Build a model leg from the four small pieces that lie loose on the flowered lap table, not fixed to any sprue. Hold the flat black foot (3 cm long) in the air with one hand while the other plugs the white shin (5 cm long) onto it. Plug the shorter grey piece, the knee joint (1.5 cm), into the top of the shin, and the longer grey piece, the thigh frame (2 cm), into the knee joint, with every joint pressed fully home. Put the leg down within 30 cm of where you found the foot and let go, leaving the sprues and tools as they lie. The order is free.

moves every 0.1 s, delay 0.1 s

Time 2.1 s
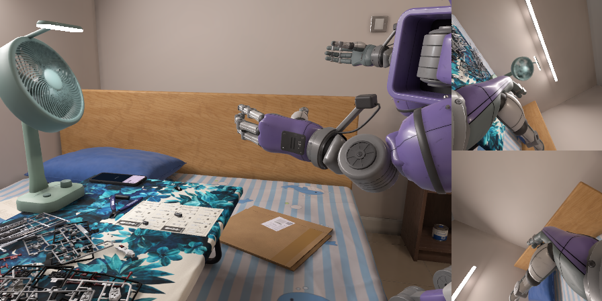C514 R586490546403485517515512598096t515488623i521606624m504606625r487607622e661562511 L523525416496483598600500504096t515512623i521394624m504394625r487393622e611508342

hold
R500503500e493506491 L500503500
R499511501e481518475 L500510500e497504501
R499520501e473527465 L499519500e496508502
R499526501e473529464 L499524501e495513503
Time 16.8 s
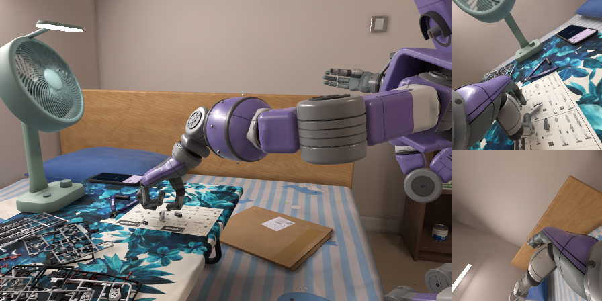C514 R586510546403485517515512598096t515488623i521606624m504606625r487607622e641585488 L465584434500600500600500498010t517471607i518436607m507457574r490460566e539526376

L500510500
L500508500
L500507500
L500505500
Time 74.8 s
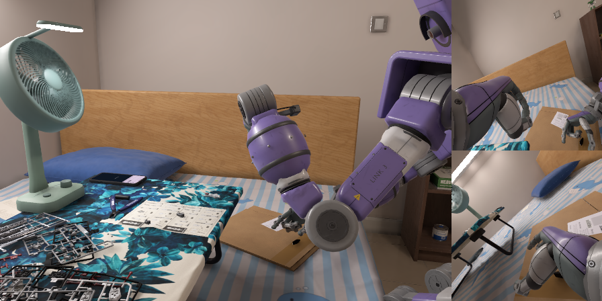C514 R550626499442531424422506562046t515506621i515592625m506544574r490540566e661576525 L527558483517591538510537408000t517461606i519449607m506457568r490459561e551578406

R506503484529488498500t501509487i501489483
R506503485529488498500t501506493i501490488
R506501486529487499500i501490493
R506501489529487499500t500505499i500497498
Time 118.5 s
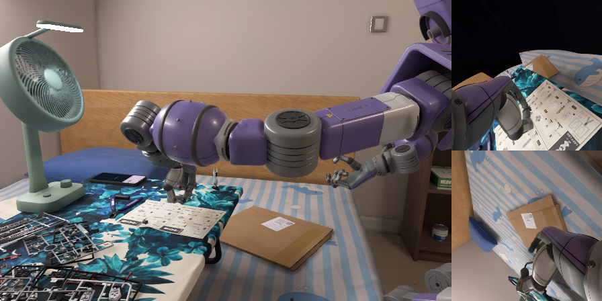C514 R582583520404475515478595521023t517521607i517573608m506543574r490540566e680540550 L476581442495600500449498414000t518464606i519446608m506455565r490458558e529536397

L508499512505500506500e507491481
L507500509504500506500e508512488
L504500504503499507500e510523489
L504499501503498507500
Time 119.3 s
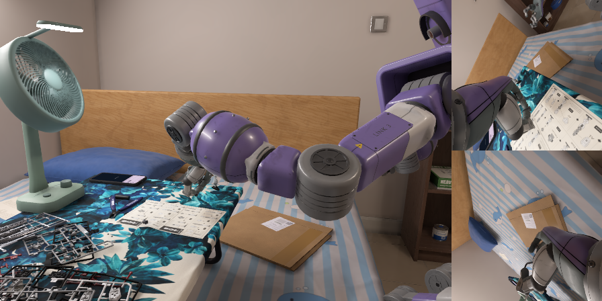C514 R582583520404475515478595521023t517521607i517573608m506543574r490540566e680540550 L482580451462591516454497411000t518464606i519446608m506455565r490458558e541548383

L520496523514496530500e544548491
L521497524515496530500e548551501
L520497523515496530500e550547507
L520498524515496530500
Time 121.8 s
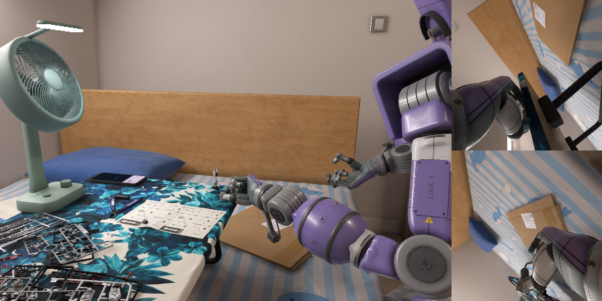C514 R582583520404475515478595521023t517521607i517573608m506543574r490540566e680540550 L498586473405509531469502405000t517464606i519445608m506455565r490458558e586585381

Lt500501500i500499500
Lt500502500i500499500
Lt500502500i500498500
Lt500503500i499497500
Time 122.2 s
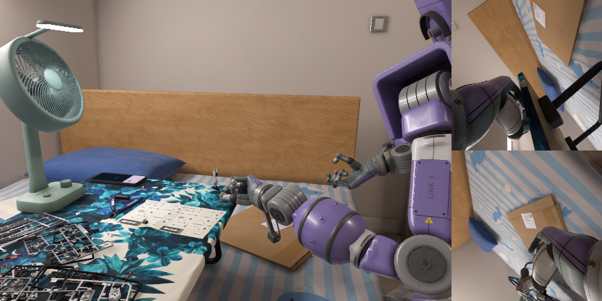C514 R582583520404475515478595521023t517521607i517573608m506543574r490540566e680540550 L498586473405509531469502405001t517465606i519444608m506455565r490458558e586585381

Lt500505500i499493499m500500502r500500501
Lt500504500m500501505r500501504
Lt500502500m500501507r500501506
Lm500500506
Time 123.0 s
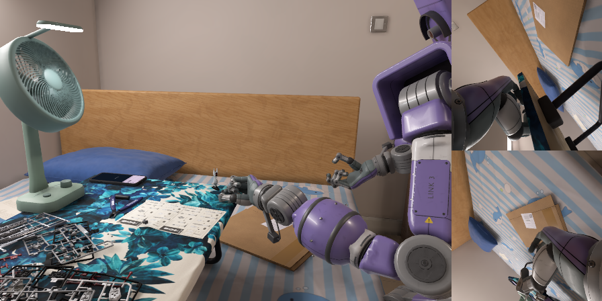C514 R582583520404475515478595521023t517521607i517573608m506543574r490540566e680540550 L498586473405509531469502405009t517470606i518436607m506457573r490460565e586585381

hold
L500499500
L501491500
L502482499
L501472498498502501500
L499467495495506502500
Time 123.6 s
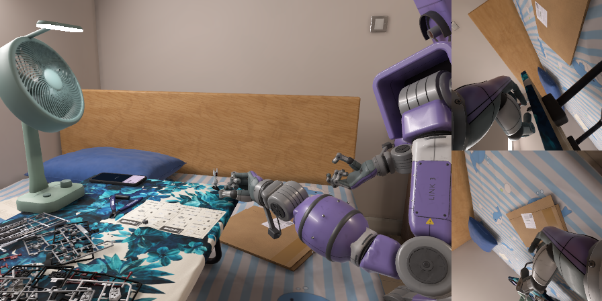C514 R582583520404475515478595521023t517521607i517573608m506543574r490540566e680540550 L498583473405509531469502405009t517470606i518436607m506456574r490460566e587586383

L493470489489513505500e463464467
L487476484483521508500e451442456
L483481482479525510500e454443467
L482485483479526511500
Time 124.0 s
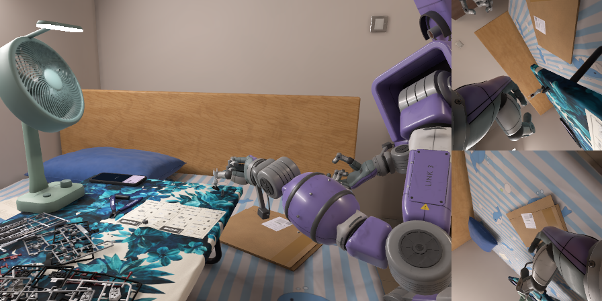C514 R582583520404475515478595521023t517521607i517573608m506543574r490540566e681540550 L496570469412509546453485413009t517470606i518436607m506456574r490460566e574572372

L482493483479527511500
L482499483479527511500
L482500483479526511500
L481500483478526511500
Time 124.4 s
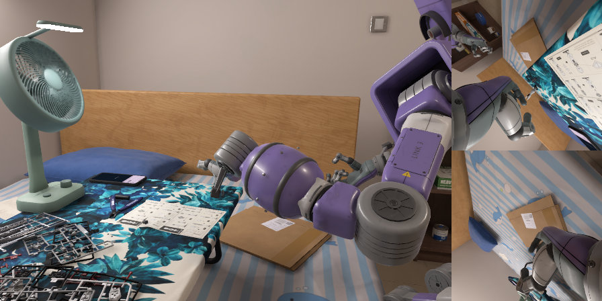C514 R582583520404475515478595521023t517521607i517573608m506543574r490540566e681540550 L489567462434515573430453447009t517470606i518436607m506456574r490460566e559558369

L481499483478526511500
L481497483478526511500
L481498484478526511500
L481501485478526511500
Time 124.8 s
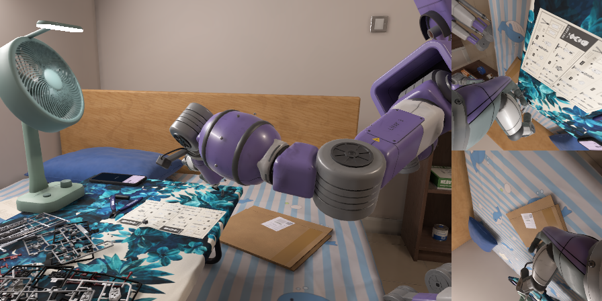C514 R582583520404475515478595521023t517521607i517573608m506543574r490540566e680540550 L482567455463533587428431495009t517470606i518436607m506456574r490460566e544542375

L481501485477526512500
L481502485477526512500
L482503486477526511500
L482503486477526512500
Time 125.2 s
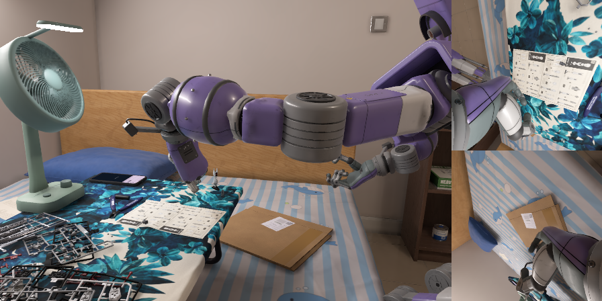C514 R582583520404475515478595521023t517521607i517573608m506543574r490540566e680540550 L476568449489556582447427543009t517470606i518436607m506456574r490460566e533524385

L482503487478526512500
L482503487478526512500
L483504488478526512500
L483504487478526512500
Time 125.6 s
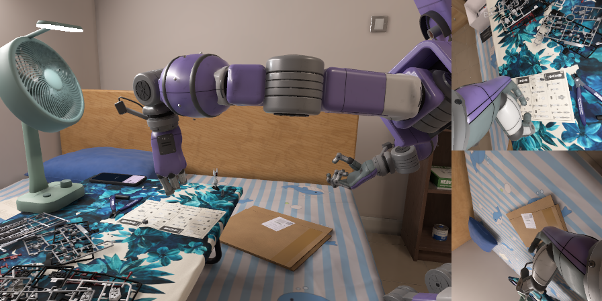C514 R582583520404475515478595521023t517521607i517573608m506543574r490540566e680540550 L469570442506579561483441579009t517470606i518436607m506456574r490460566e528511398

L484505487478526511500
L485506489478525511500
L486509490479525511500e499502503
L487512489481524511500e500503498
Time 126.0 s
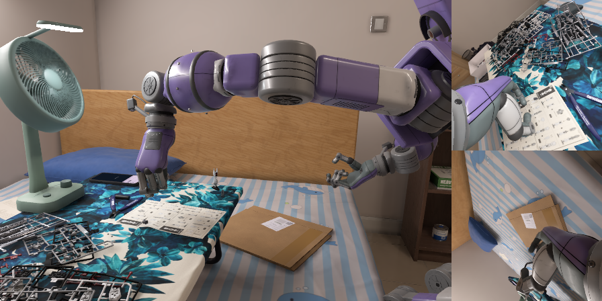C514 R582583520404475515478595521023t517521607i517573608m506543574r490540566e680540550 L462572436510595529524470592009t517470606i518436607m506456574r490460566e527507404

L489515490484520509500e500503498
L491516493487516507500e499505500
L495517496493509504500e499506500
L498517498497503502500
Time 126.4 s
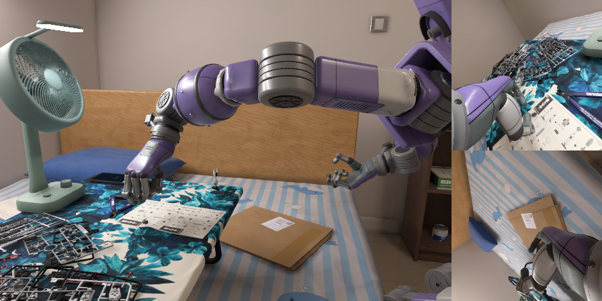C514 R582583520404475515478595521023t517521607i517573608m506543574r490540566e680540550 L458577431503600504552495585009t517470606i518436607m506456574r490460566e526509404

L500511500
hold
hold
hold
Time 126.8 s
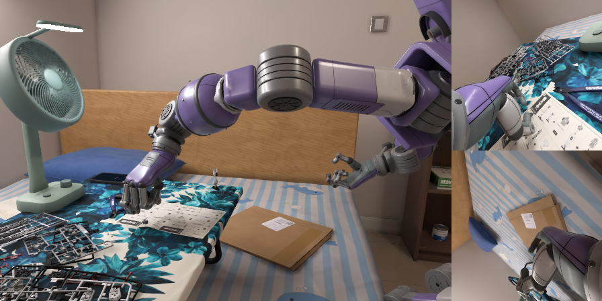C514 R582583520404475515478595521023t517521607i517573608m506543574r490540566e680540550 L457583430500600499556500583009t517470606i518436607m506456574r490460566e526510405

L502506498
L503511497
L502513498
L501512500
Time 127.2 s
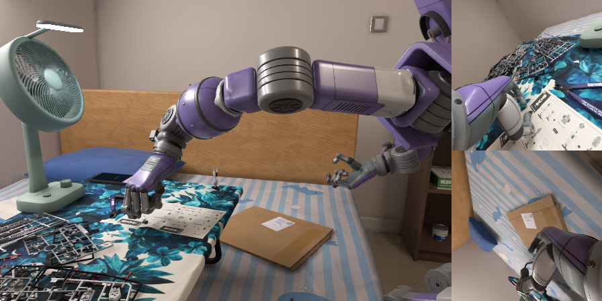C514 R582583520404475515478595521023t517521607i517573608m506543574r490540566e680540550 L457586429500600499556500583009t517470606i518436607m506456574r490460566e526511405

L500509500
L500506500
L500504500
L500503500
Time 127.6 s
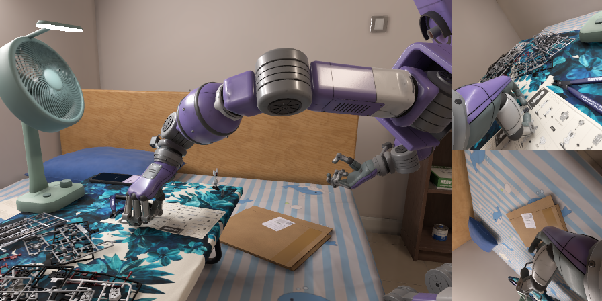C514 R582583520404475515478595521023t517521607i517573608m506543574r490540566e680540550 L458590429500600499556500583009t517470606i518436607m506456574r490460566e525511406

hold
hold
hold
hold
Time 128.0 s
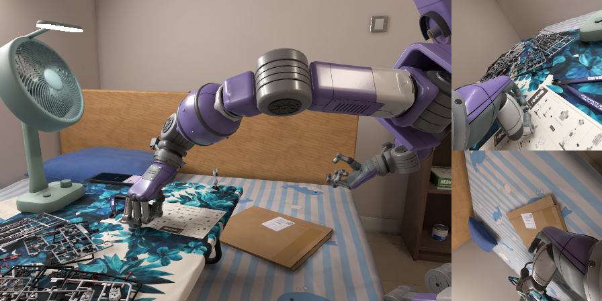C514 R582583520404475515478595521023t517521607i517573608m506543574r490540566e680540550 L457590429500600499556500583009t517470606i518436607m506456574r490460566e525512406

Lt500495500i500504501
hold
Li500505500
L500501500i500505500
Lt500499500i501505500
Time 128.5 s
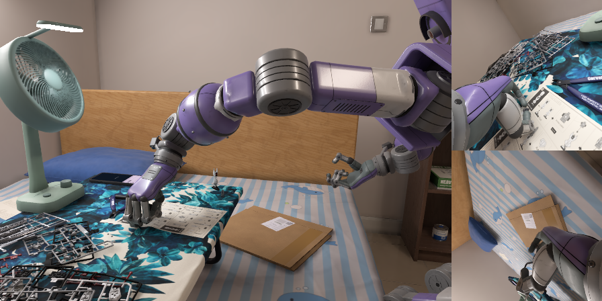C514 R582583520404475515478595521023t517521607i517573608m506543574r490540566e680540550 L457590429500600500556500583003t517466606i518440608m506456574r490460566e525512406

Lt500499500i500505500
Lt500498500i500505500
Lt500501500i500501500
Lt501498498i501503498m500500499r500500499
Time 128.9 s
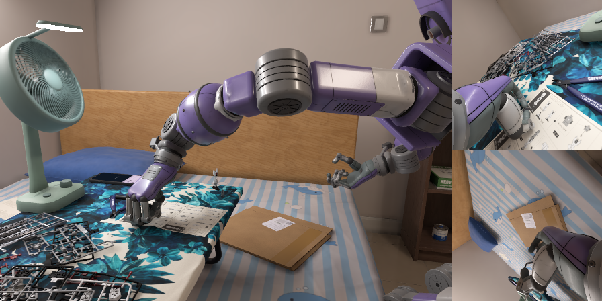C514 R582583520404475515478595521023t517521607i517573608m506543574r490540566e680540550 L457590429500600499556500583000t517465607i519445608m506456574r490460566e525512406

Lt501496497i501504497m500500497r500500497
hold
Lm500500497r500500497
Lm500500497r500500497
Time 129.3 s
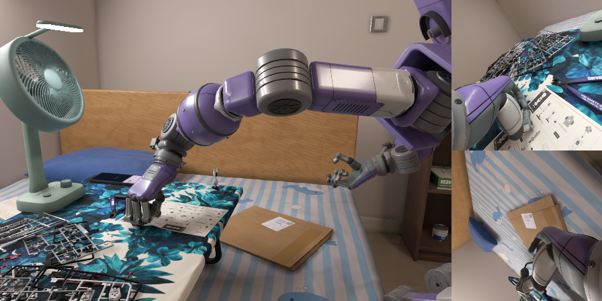C514 R582583520404475515478595521023t517521607i517573608m506543574r490540566e680540550 L457590429500600500556500583000t518464606i519445607m507456572r490460564e525512406

Lt500497499m500500497
Lm500500497r500500497
L500499500
L500497500m500500497r500499498
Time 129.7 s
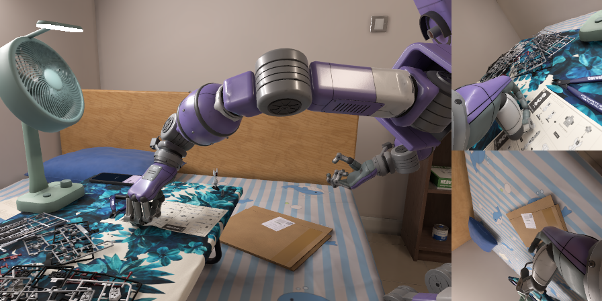C514 R582583520404475515478595521023t517521607i517573608m506543574r490540566e680540550 L457590429500600500556500583000t518464606i519445607m507456568r490460560e525512406

L500495500
L500494500
L500493500m500499498r500499499
L500490500
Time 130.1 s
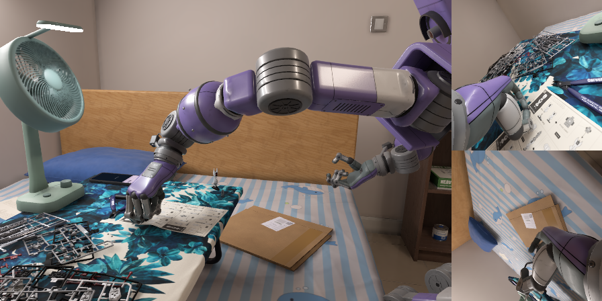C514 R582583520404475515478595521023t517521607i517573608m506543574r490540566e680540550 L457588429500600500556500583000t518464606i519445607m507456566r490459559e526511406

L500488500
L500488500
L500490500
L500493500
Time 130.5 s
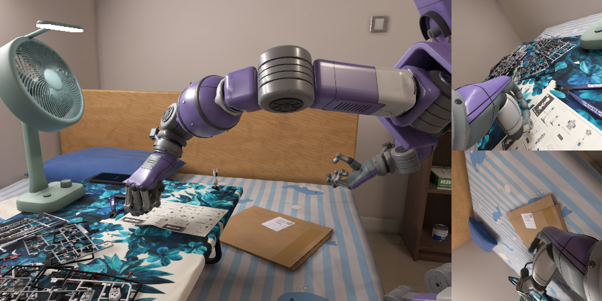C514 R582583520404475515478595521023t517521607i517573608m506543574r490540566e680540550 L457584429500600500556500583000t518464606i519445607m507455564r490458558e526510404

hold
L500499500
hold
hold
L505500506500498500500
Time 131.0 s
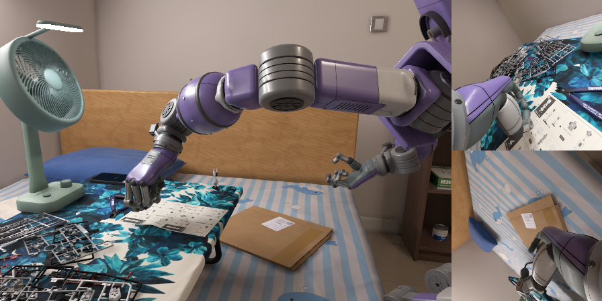C514 R582583520404475515478595521023t517521607i517573608m506543574r490540566e680540550 L457582430500600500556500583000t518464606i519445607m507455564r490458558e526510404

L511500514500496501500
L516500521500494501500
L520500525501492500500
L525501531501490500500
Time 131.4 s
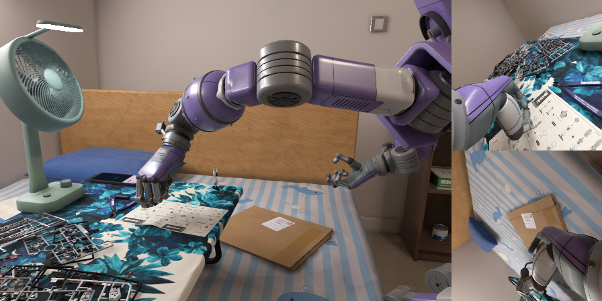C514 R582583520404475515478595521023t517521607i517573608m506543574r490540566e680540550 L463582436499600500550501586000t518464606i519445607m507455564r490458558e526508407

L529500536500489500500
L531500539500489500500e498495528
L531501539501488501500
L529502537501488501500
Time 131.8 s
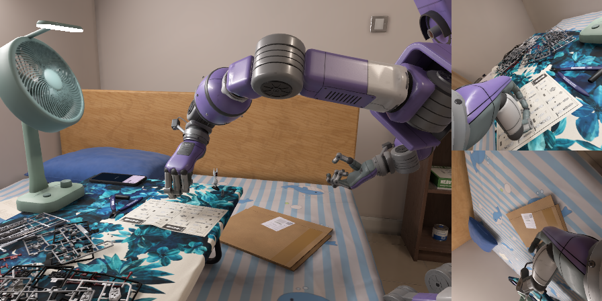C514 R582583520404475515478595521023t517521607i517573608m506543574r490540566e680540550 L475582452498600500536500593000t518464606i519445607m507455564r490458558e525505417

L525503531500490500500
L517509522500494499500
L510516512500497499500
L504517505501498500500
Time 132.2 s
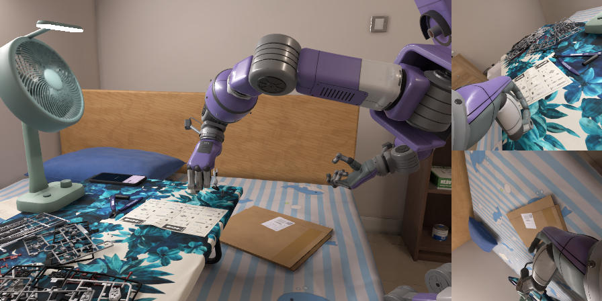C514 R582583520404475515478595521023t517521607i517573608m506543574r490540566e680540550 L484585463497600500524501597000t518464606i519445607m507455564r490458558e525504429

L501513502
L499508500
L500504499
L500502499
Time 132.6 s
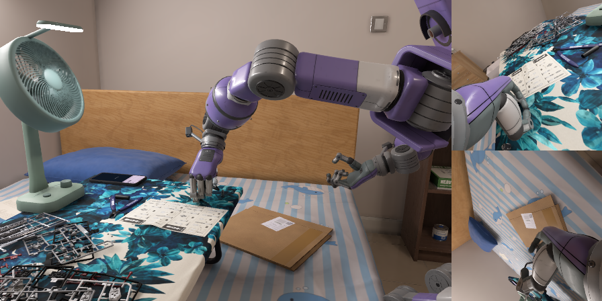C514 R582583520404475515478595521023t517521607i517573608m506543574r490540566e681540550 L484590464497600501522500597000t518464606i519445607m507455564r490458558e525506432

hold
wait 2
L500500500t500498499i500502499
Lt500500501i500501500
Lt500501500i500499500
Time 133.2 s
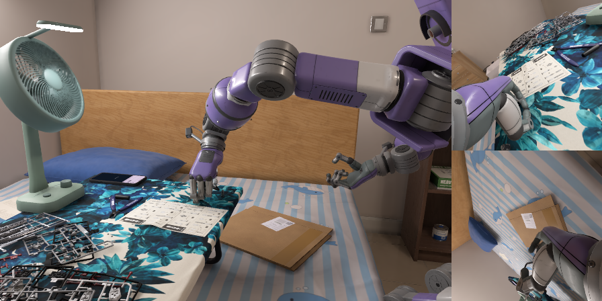C514 R582583520404475515478595521023t517521607i517573608m506543574r490540566e681540550 L485590464497600501523500597000t518464606i519445607m507455564r490458558e525507432

Lt500502500i500498500
Lt500502499i500497499
Lt500503500i500497500
Lt500504500i499494500m500501504r500501503
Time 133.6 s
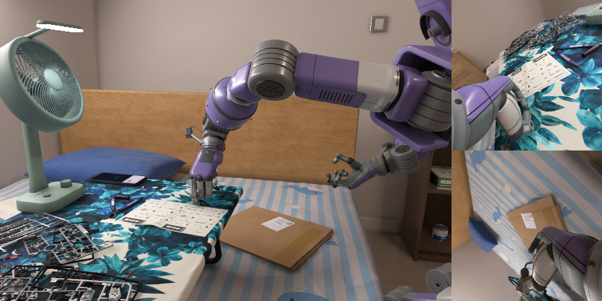C514 R582583520404475515478595521023t517521607i517573608m506543574r490540566e681540550 L484590464497600501523500597003t517467606i519443607m507455564r490458558e525507432

Lt500502501m500501507r500501505
Lm500501507r500501506
Lm500500506r500501505
hold
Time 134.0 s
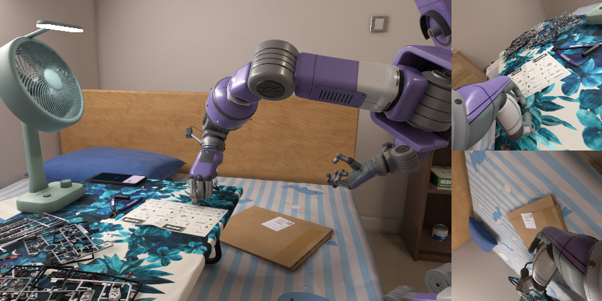C514 R582583520404475515478595521023t517521607i517573608m506543574r490540566e681540550 L485590464497600501523500597007t517469607i518438607m507456571r490459563e525507432

Lr500500502
Lm499500501
hold
Lm500500501
L500496500500500499500m500500501
L500487500499500498500
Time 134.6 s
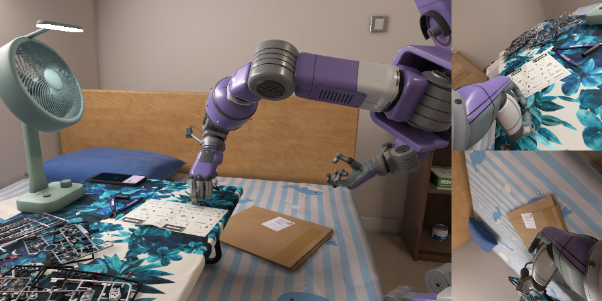C514 R582583520404475515478595521023t517521607i517573608m506543574r490540566e681540550 L485590464497600501523500597007t517469607i518437607m506456574r490460566e525507432

L501482500500494498500
L503482500501485499500
L504486499502475500500
L505490499503467500500
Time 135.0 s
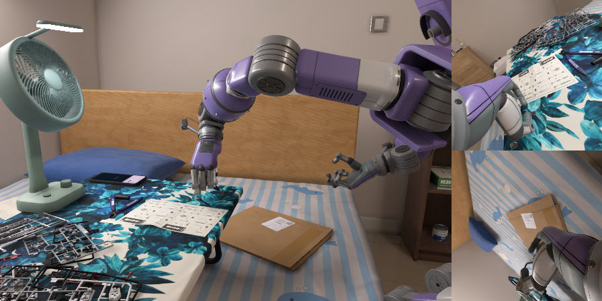C514 R582583520404475515478595521023t517521607i517573608m506543574r490540566e681540550 L485583464499600501508499600007t517469607i518437607m506457574r490460566e525505432

L507493498503463500500e499507502
L507494498503461500500e498508499
L506495498503460501500e498507497
L504496499503460501500
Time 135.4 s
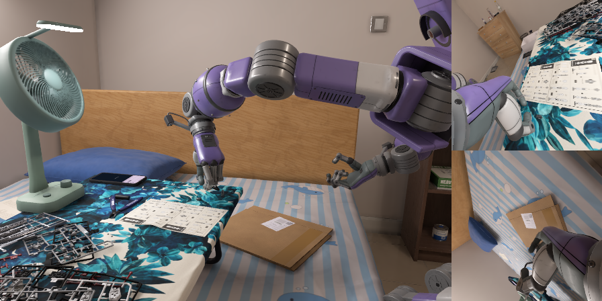C514 R582583520404475515478595521023t517521607i517573608m506543574r490540566e681540550 L488580463497600505454494589007t517469607i518437607m506457574r490460566e525507433

L504498499502461501500
L503499499501461501500
L502500500501460501500
L501500500501460501500
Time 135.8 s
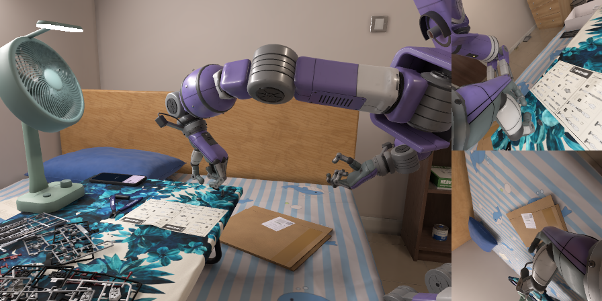C514 R582583520404475515478595521023t517521607i517573608m506543574r490540566e680540550 L489579463492600504413491549007t517469607i518437607m506457574r490460566e524509431

L499500500501459500500
L498501500500460499500
L497502501500461499500
L496502501500460498500e501507476
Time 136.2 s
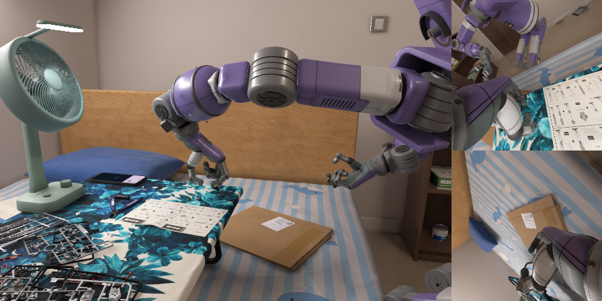C514 R582583520404475515478595521023t517521607i517573608m506543574r490540566e681540550 L489579463491600499401491491007t517469607i518437607m506457574r490460566e524510425

L495502501500461497500
L494503501500460496500
L494504502500462496500
L493505502500463495500
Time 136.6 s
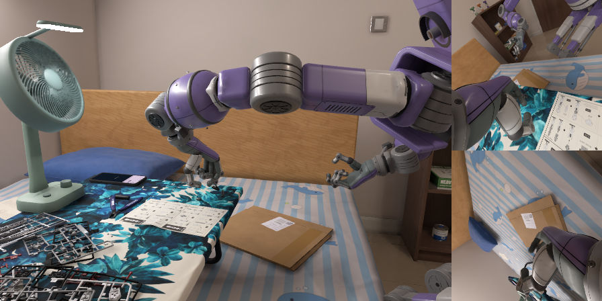C514 R582583520404475515478595521023t517521607i517573608m506543574r490540566e680540550 L487580464497600495422495437007t517469607i518437607m506457574r490460566e524512415

L493505502500466494500
L494504501500470495500
L496503501500477496500
L497502501500483497500
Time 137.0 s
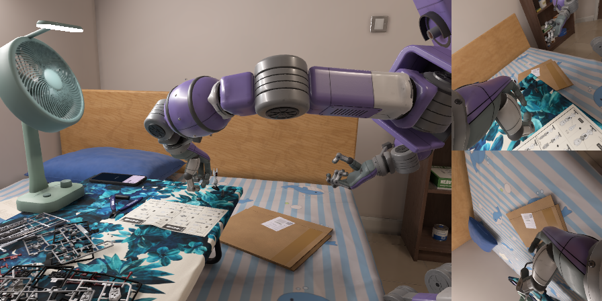C514 R582583520404475515478595521023t517521607i517573608m506543574r490540566e680540550 L485582464507600495460499409007t517469607i518437607m506457574r490460566e525514407

L498502501500489498500
L499501500501495500500
hold
L500500500500500500500
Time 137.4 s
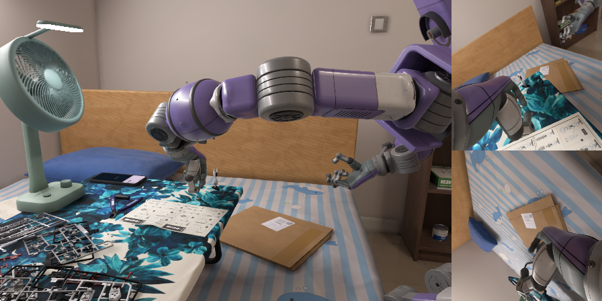C514 R582583520404475515478595521023t517521607i517573608m506543574r490540566e680540550 L484583465510599497473500404007t517469607i518437607m506457574r490460566e526514403

hold
hold
L499506500
L498511501500501500500
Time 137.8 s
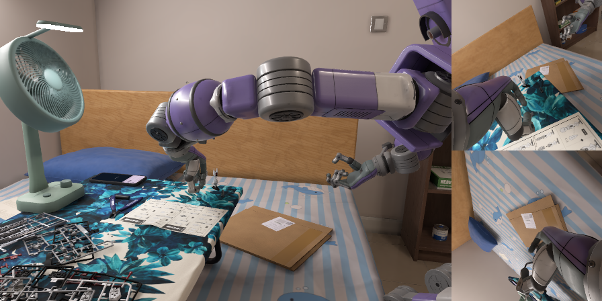C514 R582583520404475515478595521023t517521607i517573608m506543574r490540566e680540550 L484583465510599497473500404007t517469607i518437607m506457574r490460566e526514403

L498513501
L499512500
L500509500
L500506500
